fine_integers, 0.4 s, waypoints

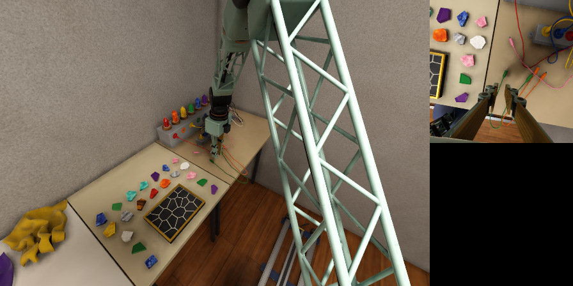R 777 170 108, 1 3 -100, 81 -58 -1, 22. Base. Head -2 40. Camera 65 207 775, 77 -3 -64, -4 -100 0
77651,16967,10795,-27770,-14219,-365,2154,0,0,0,-361,6967

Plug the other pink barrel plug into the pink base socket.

87511,26914,10694,-22797,-18569,-2935,2154,6,0,1,-355,6969
